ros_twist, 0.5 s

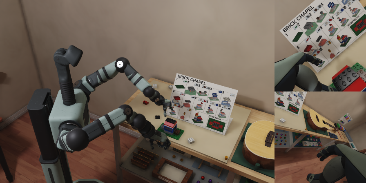R 513 -272 333, -1 0 -100, 100 8 -1, 45, tips 12 10 104, 19 68 105, 5 68 105, -8 34 55. L 608 208 148, 18 -12 -98, -51 -86 1, 72, tips 13 2 104, 19 -81 107, 5 -85 105, -8 -34 55. Base. Camera 426 -1229 1335, -1 81 -58, 100 -1 -2

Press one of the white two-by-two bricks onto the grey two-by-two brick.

right_twist: {linear: {x: 0.000, y: 0.002, z: 0.001}, angular: {x: 0.00, y: 0.00, z: 0.00}}
right_gripper: {position: 0.045}
right_thumb: {thumb_x: 0.000, thumb_y: 0.000, thumb_z: 0.000}
right_index: {index_x: 0.000, index_y: 0.000, index_z: 0.000}
right_middle: {middle_x: 0.000, middle_y: 0.000, middle_z: 0.000}
right_ring: {ring_x: 0.000, ring_y: 0.000, ring_z: 0.000}
left_twist: {linear: {x: -0.054, y: 0.223, z: -0.002}, angular: {x: -0.06, y: -0.13, z: 0.24}}
left_gripper: {position: 0.049}
left_thumb: {thumb_x: 0.000, thumb_y: -0.014, thumb_z: 0.000}
left_index: {index_x: -0.001, index_y: 0.015, index_z: -0.001}
left_middle: {middle_x: 0.000, middle_y: 0.021, middle_z: 0.000}
left_ring: {ring_x: 0.000, ring_y: 0.000, ring_z: 0.000}
cmd_vel: {linear: {x: 0.000, y: 0.000}, angular: {z: 0.000}}
